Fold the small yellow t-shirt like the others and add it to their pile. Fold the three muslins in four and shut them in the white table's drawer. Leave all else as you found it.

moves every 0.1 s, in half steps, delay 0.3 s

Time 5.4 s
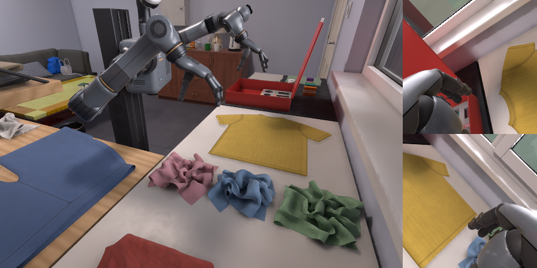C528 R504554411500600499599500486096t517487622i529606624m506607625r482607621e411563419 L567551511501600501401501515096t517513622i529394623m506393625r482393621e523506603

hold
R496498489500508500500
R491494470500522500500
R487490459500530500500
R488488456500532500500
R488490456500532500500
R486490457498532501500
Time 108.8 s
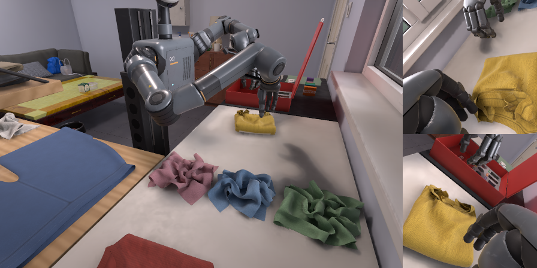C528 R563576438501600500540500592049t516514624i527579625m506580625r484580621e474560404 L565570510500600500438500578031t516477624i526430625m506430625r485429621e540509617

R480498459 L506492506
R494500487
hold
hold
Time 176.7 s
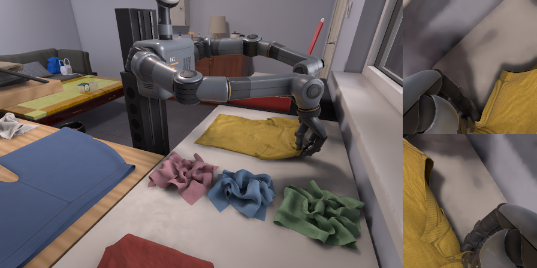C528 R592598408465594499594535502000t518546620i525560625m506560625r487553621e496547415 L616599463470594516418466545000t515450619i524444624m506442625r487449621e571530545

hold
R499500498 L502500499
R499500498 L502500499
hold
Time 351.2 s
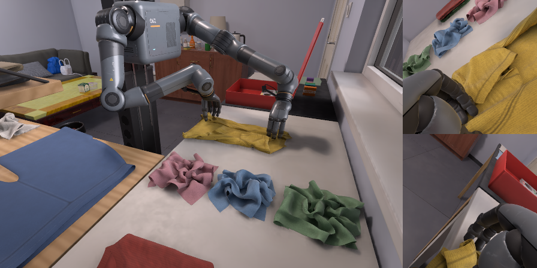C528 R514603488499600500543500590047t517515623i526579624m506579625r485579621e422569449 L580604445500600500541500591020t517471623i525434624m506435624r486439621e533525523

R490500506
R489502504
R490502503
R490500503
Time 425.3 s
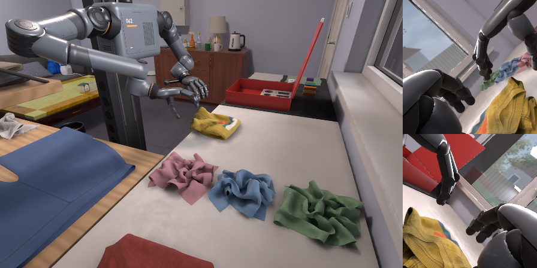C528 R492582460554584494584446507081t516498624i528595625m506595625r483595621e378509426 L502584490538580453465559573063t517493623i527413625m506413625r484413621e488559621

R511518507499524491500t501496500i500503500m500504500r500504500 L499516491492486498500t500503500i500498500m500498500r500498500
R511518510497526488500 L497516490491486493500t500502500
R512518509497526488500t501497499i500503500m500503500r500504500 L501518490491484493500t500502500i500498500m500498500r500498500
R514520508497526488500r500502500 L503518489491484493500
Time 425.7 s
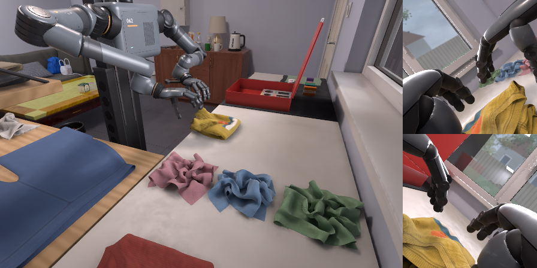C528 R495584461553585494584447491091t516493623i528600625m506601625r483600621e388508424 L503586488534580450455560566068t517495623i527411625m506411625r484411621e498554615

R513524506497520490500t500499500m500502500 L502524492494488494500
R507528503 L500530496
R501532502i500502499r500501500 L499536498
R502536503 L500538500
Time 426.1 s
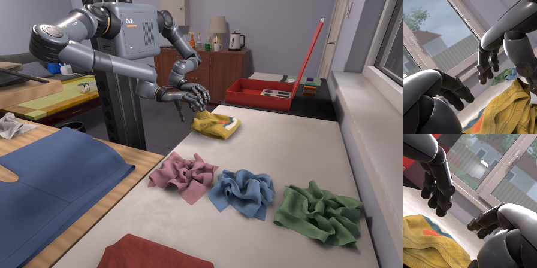C528 R498589462558580482576439476096t517489622i529603625m506604625r482604621e393521426 L503590486543575450452566557072t517497623i528409625m506409625r483409621e491561613

R504536502t500499500i500503499 L502538499
R503534501 L502538499
R500526500 L499528498
L498512501
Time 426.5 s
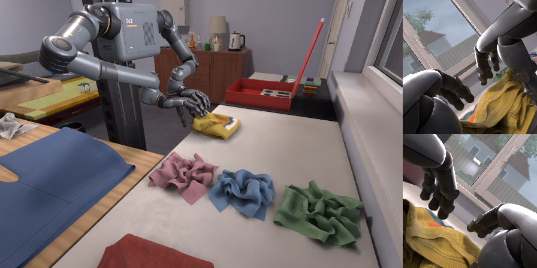C528 R499596462558579480575439475096t517489623i528601625m506605625r482605621e395527427 L503598485545574450452567556072t517497623i528409625m506409625r483409621e488563612

L498502501
R500500500
hold
hold
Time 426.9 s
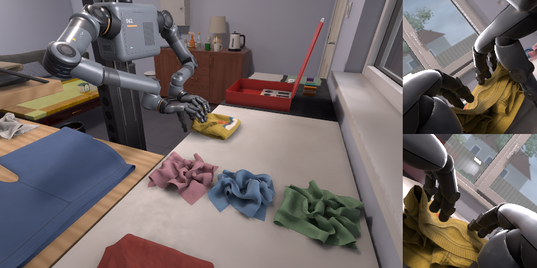C528 R499600462558579480575439475096t517489622i529603624m506605625r482605621e395529428 L503603485545574450452567556072t517497623i528409625m506409625r483409621e487564611

hold
Rt500502501i500499500m500499500r500498500 L503500498
R504500500i500499500 L508498498
R508500498t500503501m500498500 L510498497t500499500i500501500m500501500r500501500
R508500498t500504501i500501500r500495500 L511500496
R508500498t500501500i500503499m500498500r500498500 L511500496498500501500
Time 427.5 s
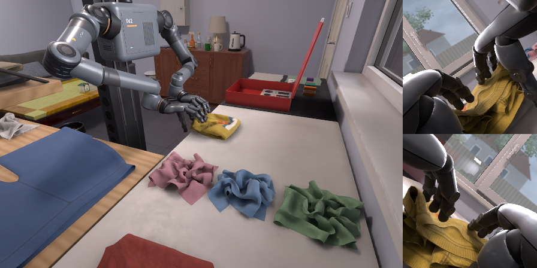C528 R499600462558579480575439475096t517490623i529601625m506605625r482604621e395529428 L504603485545574450452567556072t517497623i528409625m506409625r483409621e487564611

R506500499t500502500i500501499m500497500r500498500 L510498494
R506500499t499505501m500499500r500496500 L509498495
R506500499t499502500i500501499m500499500r500499500 L510498497501498502500t500498500i500501500m500501500
R506498499t500503500i500497500m500495500r500497500 L510496497t500495500i500502500r500502500
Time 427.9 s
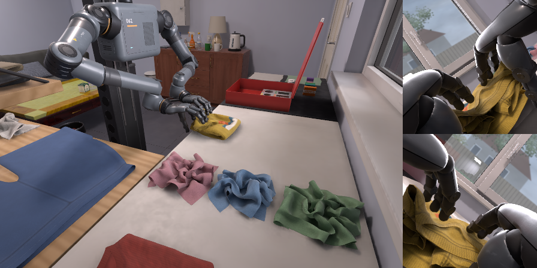C528 R501600461558579480575439475092t517493624i528600625m506602625r483601621e396529428 L506603484544574449451567556071t517497623i528410625m506410625r484410621e488563610

R502494499t500511501i500494501m500496500r500497500 L508492498500500500500t500498500i500501500r500499500
R499492498t501527501i499485502m500492500r500496500 L503490498t500497500i500502500m500501500r500504500
R499492498t502540497i498478501m500488500r500496500 L503490498t500488500i500507500m500504500r501507500
R498492501t502533495i499481500m500489500r500496500 L504490500t500497500i500503500m500503500r500502499
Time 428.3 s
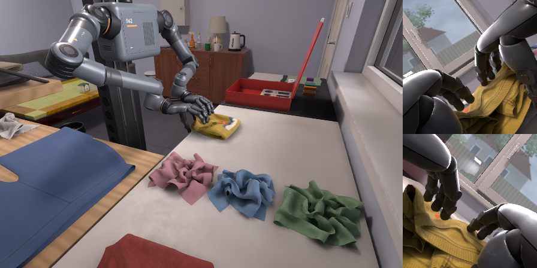C528 R502600461558579480575439475085t517497624i528598625m506599625r483598621e397529428 L508602483544575450450567556067t517494623i527411625m506410625r484411621e489563609

R502492499t502526493i499486498m500490499r501492500 L504494500t500494500i500503500r500504499
Rt502523490i498479494m500478497r501488500 L504496500t500502500r500501500
R502498499t500509496i499485496m500481498r501486500 L503496501t500499500m500501500r500504500
Rt499499500i500494498m500490499r501492500 L503496501t501489499i499507500m500504500r500505500
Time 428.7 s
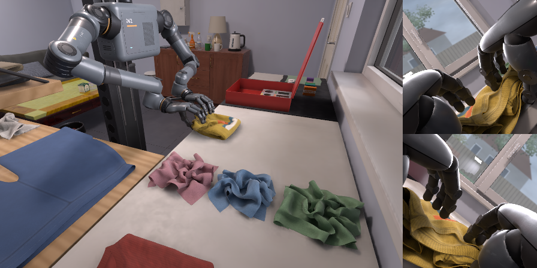C528 R502598461558579480575439475030t518534622i526575626m506586625r483592621e396528428 L509600483544574450451567556057t517488623i527416625m506413625r484415621e490562609

R500500500t499490504i500501500m500499501r501492500 L504500500t500498500i500503500m500503500r500503500
R502504499t498477505i501510501m500507501r500498500 L504504500t500499500i500505500m500505500r500503500
R503506498t499481505i501510502m500506502r500497500 L504504500t499502501i500503500m500505500r500503500
R502504499t499484502i501508501m500505501r500500499 L504504500t500498500i500504500m500505500r500504500
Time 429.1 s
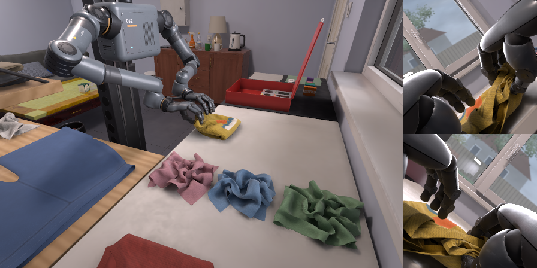C528 R502598461558579480575439475009t518541619i525565623m506569623r485579621e397528428 L510599483544574450450567556048t517482623i527420625m506416625r484420621e491562609

R502504499t500496500i500500501m500499500r500497500 L504504500t500497500i500504500m500505500r500504500
R502504499t500497500i500501500m500501500r500501500 L504504500t500496500i500504500m500505500r500504500
R503504498t500502500i500499500m500499500r500499500 L504504500t500499500i500501500m500501500r500504500
R503504498t500504500i500497500r501494500 L505504501t501488498i499507499m500503499r500505500
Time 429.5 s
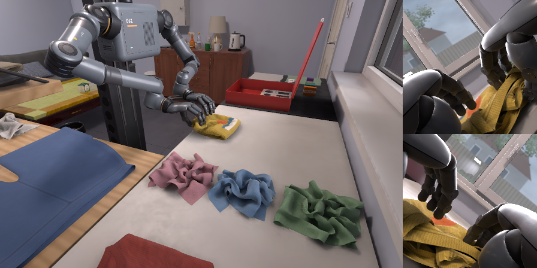C528 R503599460558579480575439475039t517520624i526575625m506575625r485575621e397528428 L511600483544574450450567556044t517483624i526424625m506421625r485423621e491562609

R503506498t501510498i500494499m500497499 L504504500t500498500i500504500m500504500r500503500
R503506498t502520495i499488497m500494498 L504504500t500497500i500505500m500505500r500504500
R502504499t503530490i499483495m500490498r500497500 L504502500t499499501m500504501r500504500
R502504499t503529489i499483495m500490498r500497500 L504502500i500504500m500505500r500504500
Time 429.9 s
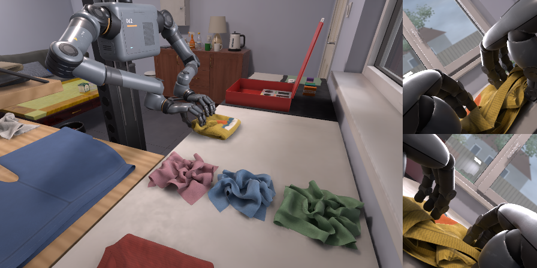C528 R503600460558579480575439475035t517522624i526573625m506574625r485572621e397529428 L512601483544574450450567556032t517476623i526429624m506425624r485429621e491562609

R502504499t502521491i499487496m500491498r500496500 L504504500t500496500i500504500m500505500r500504500
R502504496t502519491i499485495m500492498r500495500 L504504500t500495500i500504500m500506500r500504500
R502504496t503520491i499484495m500492498r500495500 L504504500t500493498i500503499m500502499r500505500
R502504499m500492498r500496500 Lt502480494i499511497m500506498r500505500
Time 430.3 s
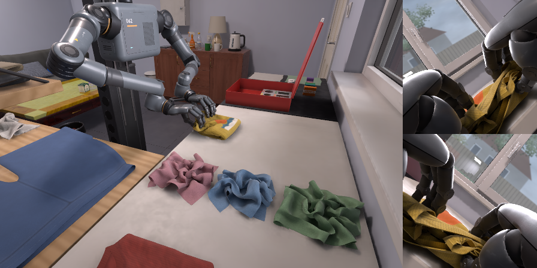C528 R504601460558579480575439475005t518542619i525563623m506566623r486567621e398530429 L513602483544574450450567556026t517475624i525433625m506431625r486433621e491562609

Rt502517492i499484495r500496500 Lt503469487i499518493m500509496r500504500
Rt501514494i499486496m500493498r500496500 Lt503475490i499515495
Rt501513495 Lt503476489i499516494m500509497r500502500
Li499517494r500502500
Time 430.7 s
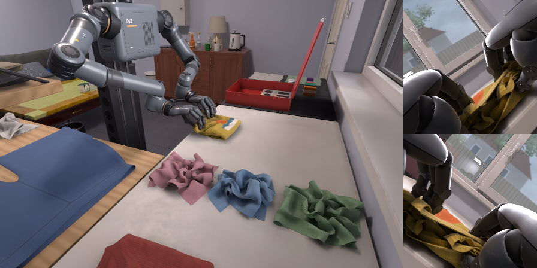C528 R505602459558579480575439475004t518543620i525563623m506564623r486562621e398530429 L513602482544574450450567556009t518463621i525439623m506436624r486439621e491562608

Rt502520491i499483494m500491497 Lt504474488i498519493m500510497r500503500
Rt503524488i498481493m500490497r500499499 Lt504474487i498520492m500510496r500504500
Rt503525487i498480492r500498499 Lt504473486m500511496
Rm500490496 Lt504472486i498521492m500511496r500504499
Ri498480492m500489496r500498500
Rt503526487 Lm500511495
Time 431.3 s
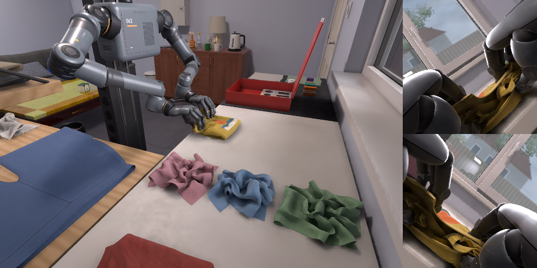C528 R504602459558579480575439475004t518542620i525562624m506563624r486559621e398530429 L513602482544574450450567556005t517460621i525439624m506439624r486442622e491562608

Ri498479492 Lt504471485i498522491m500512495r500503500
Rr500498500
Rm500488495 Lt504470485
Rt503527486i498478491 Lr500503499
Li498522490m500512495
Rr500498499
Li498523490r500503499
Lt504469484
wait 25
R507488496498502492500 L511488496496502498500
R515478493496502486500 L521476492493502492500
R519474493495502484500 L525472492492502491500
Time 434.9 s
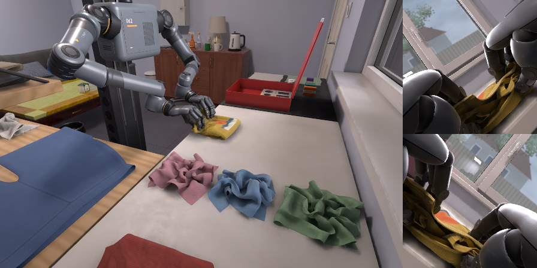C528 R504602459558579480575439475003t518542621i525562625m506562625r487557621e398530429 L513602482544574450450567556005t517461622i525440625m506440625r487444622e491562609

R519472493495502484500 L523470491490504492500r500503499
R521470492494502487500 L524470490491502493500
R524470490496502489500 L524468490494502494500
R528470488497502490500 L526468489494502494500m500513494
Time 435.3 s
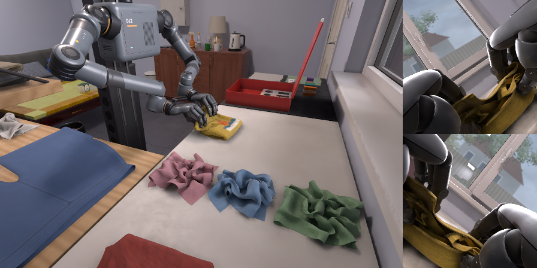C528 R508597458565572477568431476003t518542621i525562625m506562625r487556621e398532429 L518597481547570446455572553004t517461622i525440625m506440625r487445622e493561609

R528470488497500490500 L526470489494500494500
R526468489497500490500 L526470489494500494500
R524470490497502490500 L526468489492502495500
R526470489497502490500i498477491e515494498 L527468491491502493500
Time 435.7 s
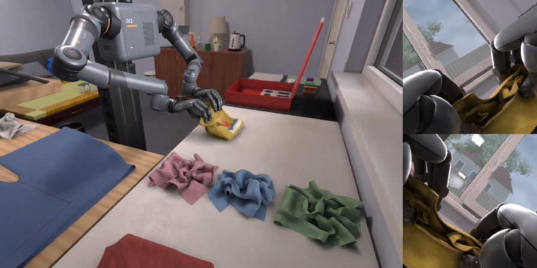C528 R513590455570566474562425477003t518542621i525562625m506563625r487556621e400531429 L523590478549565441459576550004t517461622i525440625m506440625r487445622e496559607

R526470489497500490500 L527470491493500492500
R525470487497500490500 L526470489494500494500
R523472488497502490500m500487495r500498500 L524470490495500496500
R515482493i498477490 L515482493496500498500
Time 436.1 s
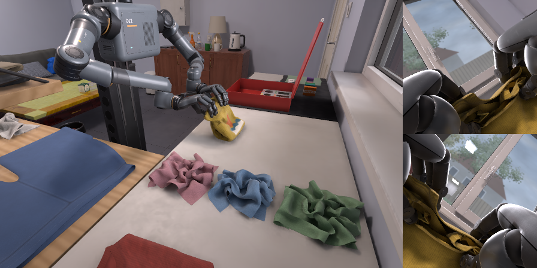C528 R519583453575560472556420478003t518543621i525562625m506563625r487556621e403530429 L529583476551559438463581546004t517460622i525440625m506440625r487445622e498558606

hold
R500498500t504527486m500487494
hold
hold
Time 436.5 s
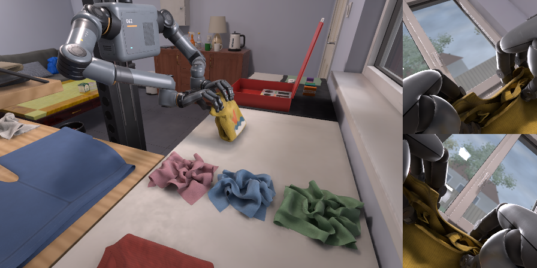C528 R523579451577556470552417479003t518542621i525562625m506562625r487556621e404530429 L534579474552556436464583543004t517460622i525439625m506440625r487445622e499557605

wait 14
R508480498499500498500 L508478498499500498500
R515458493 L515458493
R518450491499500498500 L517450494498500497500
R516452492498498497500 L517452494
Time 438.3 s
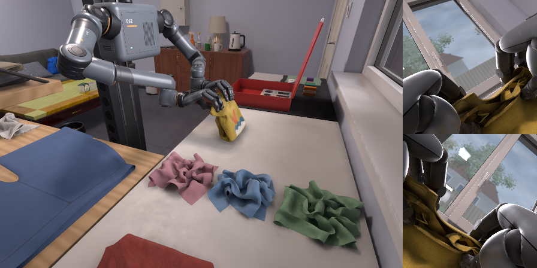C528 R524577451578556470552417480003t518542621i525562625m506562625r487555621e404530429 L534577473553556436465583543004t517460622i525439625m506440625r487445622e500556605

R516452492 L516450492497502499500
R516452492499500498500 L516450492497502499500
R518452491498500497500 L516452492498500497500
R519452493e510474494 L516452492
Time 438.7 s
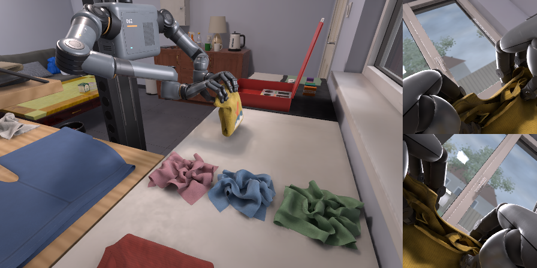C528 R528566449579554471551416481003t518543621i525562625m506562625r487555621e405525427 L538566472553554435466584542004t517460622i525439625m506440625r487445622e505552604

R518452491499500498500e510472494 L516452492497500499500
R516452492498500497500e509474495 L517450494496500498500
R516452492e505482497 L515450493
R518450491e505480497 L515450493498500497500
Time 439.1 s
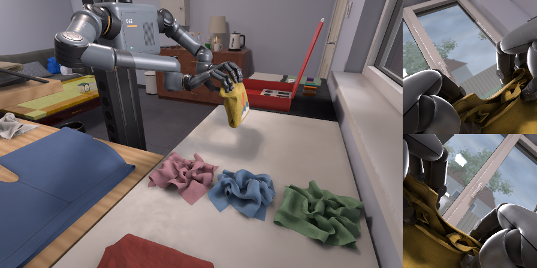C528 R532555447580552470549415482003t518543621i525562625m506562625r487555621e407520426 L542555470554552434467585541004t517460622i525439625m506440625r487445622e509547603

R518452491501500497500e508480498 L516450492
R516456492500500496500e508482498 L517456494497500499500
R510472497 L510472497
Ri498476490
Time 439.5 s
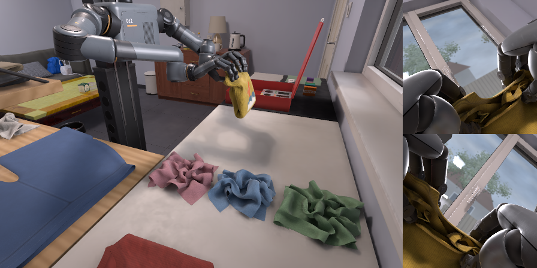C528 R536544446581551470547414482003t518543621i525562625m506562625r487555621e408515425 L545544468555550433468586539004t517460622i525439625m506440625r487445622e513542601

hold
hold
hold
hold
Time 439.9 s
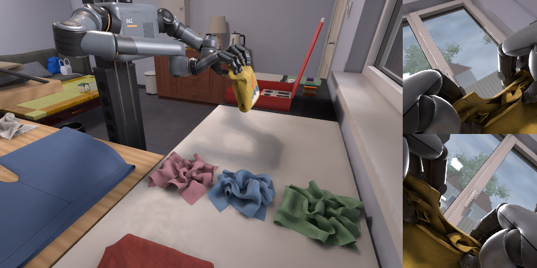C528 R537541445581550470547413482003t518543621i525562625m506562625r487555621e409513425 L547541468555550433468587539004t517460622i525439625m506440625r487445622e515540600

hold
hold
hold
hold
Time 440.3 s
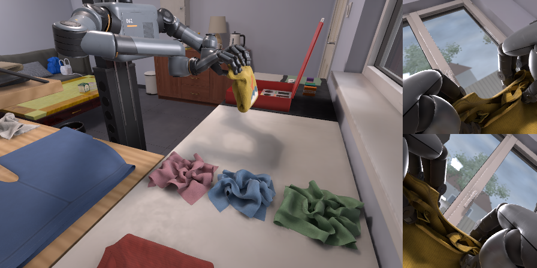C528 R537541445581550470547413482003t518543621i525562625m506562625r487555621e409513425 L547541468555550433468587539004t517460622i525439625m506440625r487445622e515540600

hold
hold
hold
hold
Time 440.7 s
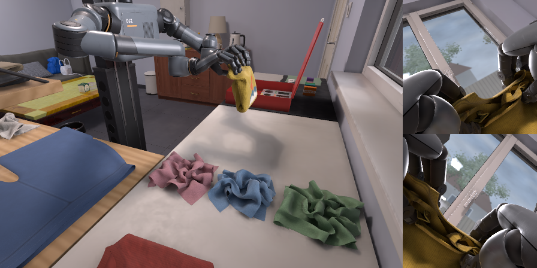C528 R537541445581550470547413482003t518543621i525562625m506562625r487555621e409513425 L547541468555550433468587539004t517460622i525439625m506440625r487445622e515540600

hold
hold
hold
hold
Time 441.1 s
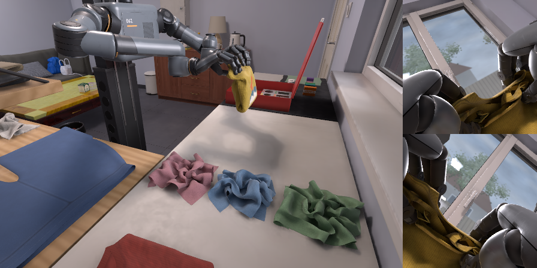C528 R537541445581550470547413482003t518543621i525562625m506562625r487555621e409513425 L547541468555550433468587539004t517460622i525439625m506440625r487445622e515540600

hold
hold
hold
hold
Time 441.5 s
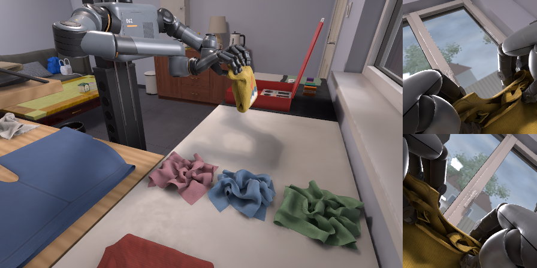C528 R537541445581550470547413482003t518543621i525562625m506562625r487555621e409513425 L547541468555550433468587539004t517460622i525439625m506440625r487445622e515540600

hold
hold
hold
hold
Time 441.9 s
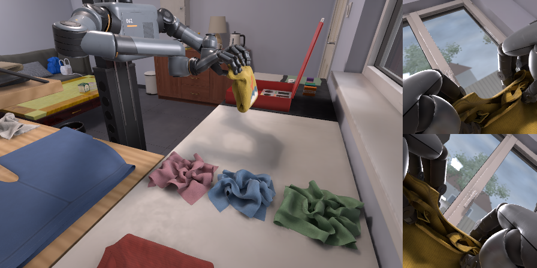C528 R537541445581550470547413482003t518543621i525562625m506562625r487555621e409513425 L547541468555550433468587539004t517460622i525439625m506440625r487445622e515540600

hold
hold
hold
hold
B500500499
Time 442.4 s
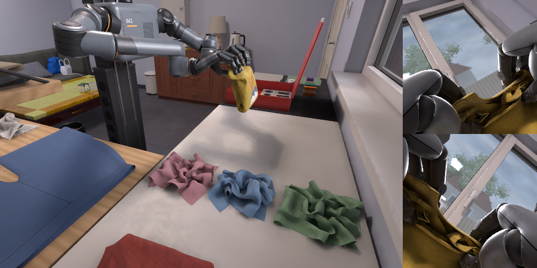C528 R537541445581550470547413482003t518543621i525562625m506562625r487555621e409513425 L547541468555550433468587539004t517460622i525439625m506440625r487445622e515540600

B500500493
B500500481
R499500498 B500500466
R495500496 L498500497 B500500452
L497500495 B500500442
B500500435
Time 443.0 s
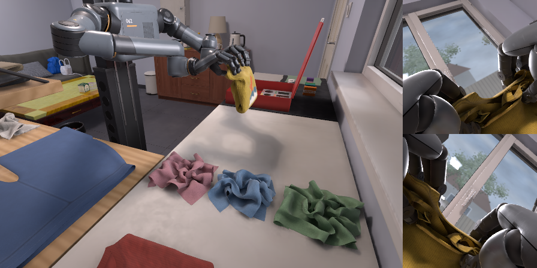C528 R533541441580550467546413481003t518543621i525562625m506562625r487555621e402513425 L544541463552550431469587539004t518460622i525439625m506440625r487445622e517540595

R497498499 L497498499 B500500430
B500500427
B500500426
R499500498 B500500428
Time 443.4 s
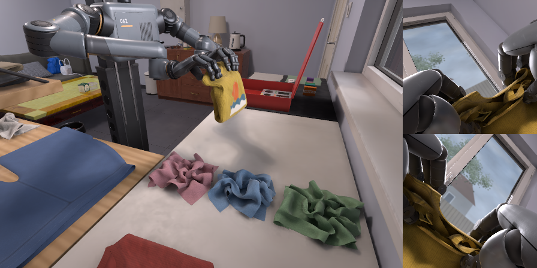C528 R510541420573550453542413473003t518543621i525562625m506562625r487555621e377513428 L525541439539550423477587544004t518460622i525439625m506440625r487445622e523540573

L498500501499502498500 B500500432
B500500440
L502500503500500500500 B500500450
R502498503 L504498502 B500500462
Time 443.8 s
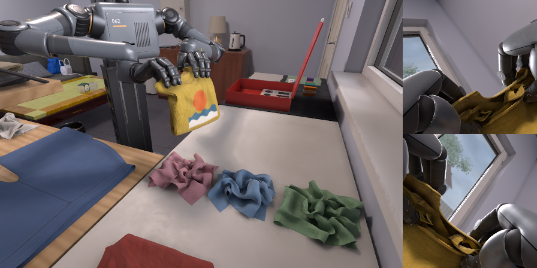C528 R478541400561550438535413464003t517543621i525562625m506562625r487555621e350513438 L496541416521550416488587548004t518460622i525439625m506440625r487445622e524540547

L504498502 B500500474
R504500502 B500500488
R505500501 L504500502 B506500498
B519500502
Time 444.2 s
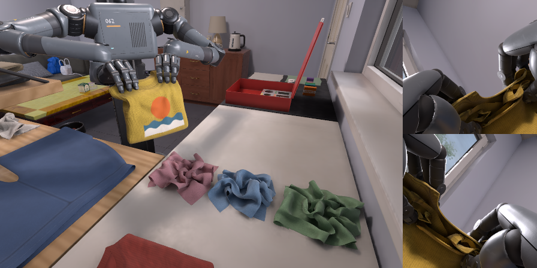C528 R455541391551550430529413460003t517543621i525562625m506563625r487555621e336513446 L476541404509550414495587549004t518460622i525439625m506440625r487446622e522540532

B534500502
B545500501
B550500500
B549500500
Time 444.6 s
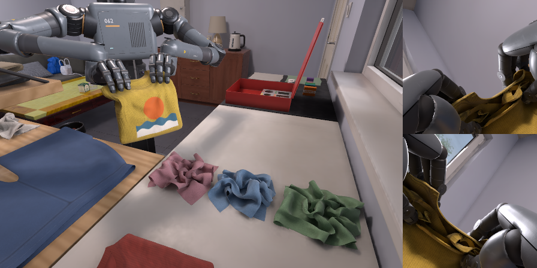C528 R456540387551549429529413460003t517543621i525562625m506563625r487555621e340513439 L476540401508549413496587549004t519460622i525439625m506440625r487446622e525540525

B541500500
B527500500
B511500500
hold
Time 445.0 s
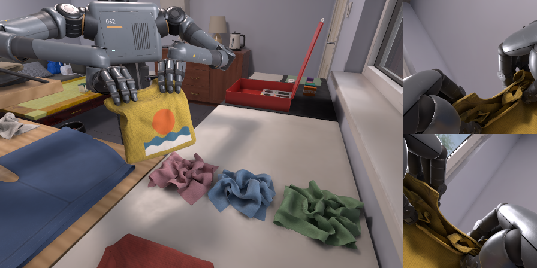C528 R465541366551550430529413459003t517543621i525562625m506563625r487555621e348513420 L486541379508550414495587550004t518460622i525439625m506440625r487446622e534540506

B500500499
B502500499
B503500500
B504500500
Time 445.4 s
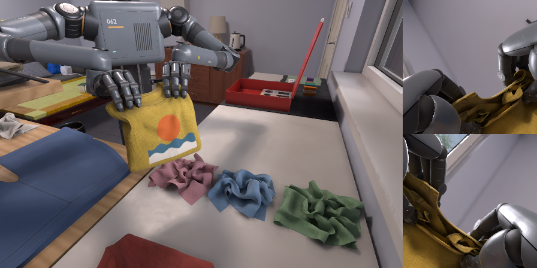C528 R467541363551550430529413460003t517543621i525562625m506563625r487555621e350513417 L488541376508550414496587549004t518460622i525439625m506440625r487446622e535540504

B506500500
B506500500
B506500500
B507500500
